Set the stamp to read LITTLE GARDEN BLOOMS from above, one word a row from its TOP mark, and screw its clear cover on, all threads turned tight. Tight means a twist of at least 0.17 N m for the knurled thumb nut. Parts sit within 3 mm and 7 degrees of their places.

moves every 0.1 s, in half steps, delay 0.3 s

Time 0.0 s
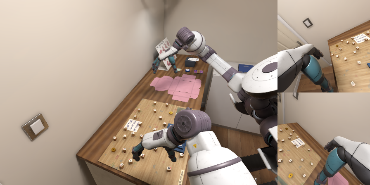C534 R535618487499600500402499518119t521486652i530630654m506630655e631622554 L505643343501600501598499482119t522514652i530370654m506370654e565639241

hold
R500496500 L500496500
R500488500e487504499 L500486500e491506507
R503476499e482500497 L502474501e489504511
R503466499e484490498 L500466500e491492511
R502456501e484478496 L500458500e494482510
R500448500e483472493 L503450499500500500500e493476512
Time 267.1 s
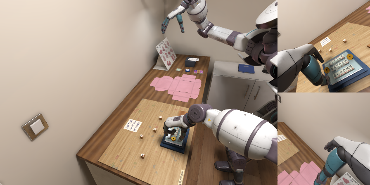C534 R559569555499600500402499518119t521486652i530630654m506630655e646587616 L535674394500600501591500458035t521480653i521405655m508446593e625600291

L500502500t500499499i500504499m500500499
L500502500t500501500i500501500m500500501
L500502500t500499500i500501500
L500504500i500502500m499500500
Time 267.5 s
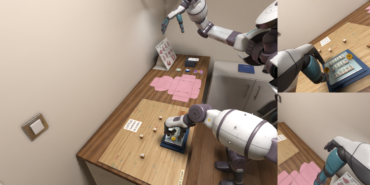C534 R559569555499600500402499518119t521486652i530630654m506630655e646587616 L535675394500600501591500458021t521470653i522413655m509446593e625601291

Lt500499500i500501500m500500499
L500502500t500499500m500500499
L500502500m500500501
Lm500500501
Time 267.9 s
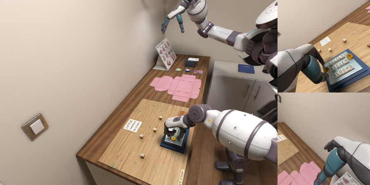C534 R559569555499600500402499518119t521486652i530630654m506630655e646587616 L535676394500600501591500458019t521470653i523415655m508446593e625601291

L500502500
L500502500
L500504500
L500508500
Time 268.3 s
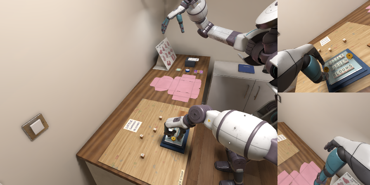C534 R559569555499600500402499518119t521486652i530630654m506630655e646587616 L535676394500600501591500458019t522470653i523415655m508446593e625601291

L500514500
L500516500
L500514500
L500508500
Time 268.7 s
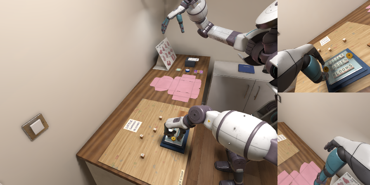C534 R559569555499600500402499518119t521486652i530630654m506630655e646587616 L535677394500600501591500458019t522470653i523415655m508446593e625601291

L500504500
hold
hold
Lt500498500i500501500
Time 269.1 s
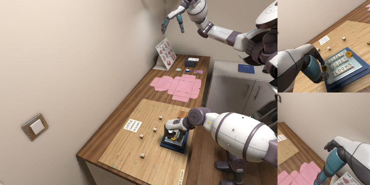C534 R559569555499600500402499518119t521486652i530630654m506630655e646587616 L535680394500600501591500458019t522470653i523415655m508446593e624602291

Lt500495500i500504500
hold
Lt500495500i501504500
Lt500496500i501504500
Lt500496500i501504500
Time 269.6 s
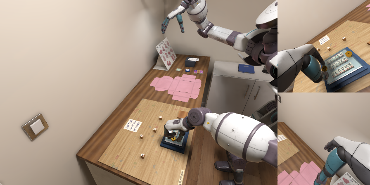C534 R559569555499600500402499518119t521486652i530630654m506630655e646587616 L535680394500600501591500458014t522466653i523418655m508446593e624602291

Lt500501500i500504500
Li500504500
Lt500497499i500502499m500500499
Lt500493498i500505498m500500497
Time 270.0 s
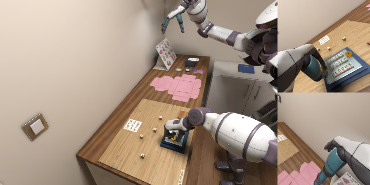C534 R559569555499600500402499518119t521486652i530630654m506630655e646587616 L535680394500600501591500458010t522464653i524422655m508446593e624602291

Lt500492498i500505498m500501496
Li501505499m500500496
Lm500500496
Lm500500496
Lm500500496
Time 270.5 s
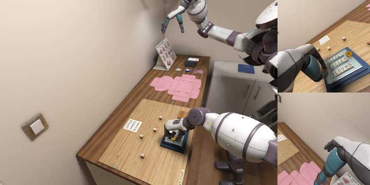C534 R559569555499600500402499518119t521486652i530630654m506630655e646587616 L535680394500600501591500458007t522462653i524423654m509446589e624602291

Lm500500496
hold
Lm500500496
hold
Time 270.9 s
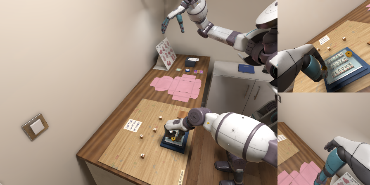C534 R559569555499600500402499518119t521486652i530630654m506630655e646587616 L535680394500600501591500458008t522462653i524423655m509446585e624602291

Lm500500497
Lm500499498
hold
hold
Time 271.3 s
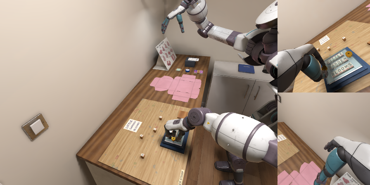C534 R559569555499600500402499518119t521486652i530630654m506630655e646587616 L535680394500600501591500458008t522462653i524423655m509445580e624602291

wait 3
Lt501497499i501503499m500500502
Lt500504500i500496500m500500503
Lt500505500i500495500m500500504
Li499496500m500500503
Lt501502500m500500503
hold
Lt502499500i500501500m500500502
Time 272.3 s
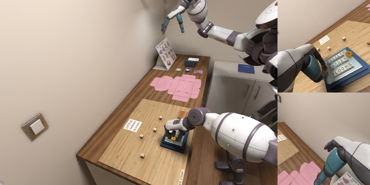C534 R559569555499600500402499518119t521486652i530630654m506630655e646587616 L535680394500600501591500458014t522466653i524419655m509445583e624602291

Lt501496500i500504500
Lt501491499i501509499m500500502
Lt500488498i501512498
Lt498491498
Lt497492498i501509498
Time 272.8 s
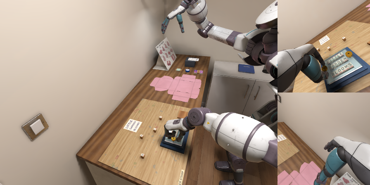C534 R559569555499600500402499518119t521486652i530630654m506630655e646587616 L535680394500600501591500458012t523465653i523420655m509445586e624602291

Lt496491498i503509498m500500501
Lt495490498i505509497
Lt494489498i506510497
Lt494488498i506511497
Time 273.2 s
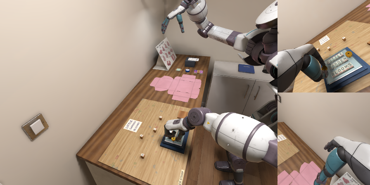C534 R559569555499600500402499518119t521486652i530630654m506630655e646587616 L535680394500600501591500458008t522462653i524423655m509445587e624602291

Lt495487499i505511498
Lt497486499i504512498
Li502512498
Lt496496499i504502500
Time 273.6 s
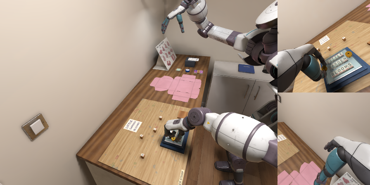C534 R559569555499600500402499518119t521486652i530630654m506630655e646587616 L535680394500600501591500458004t513460653i532426654m509445588e624602291

Lt495500499i505499499
Li504497500
Lt500505500i499494500
Lt509509500i492491500
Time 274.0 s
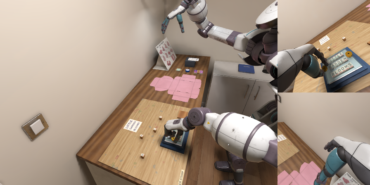C534 R559569555499600500402499518119t521486652i530630654m506630655e646587616 L535680394500600501591500458000t506456653i538430655m509445588e624602291

Lt516510500i485491500
Lt517507500i485494500
Lt511501500i490500500
Lt505494499i497507499
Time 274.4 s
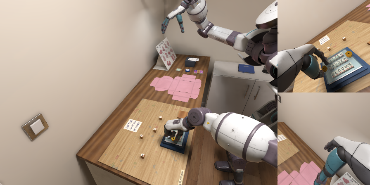C534 R559569555499600500402499518119t521486652i530630654m506630655e646587616 L535680394500600501591500458007t509461653i536422655m509445588e624602291

Lt502489498i501511498
Lt499490498i502511498
Lt498491498i501509498
Lt497491498i502509498
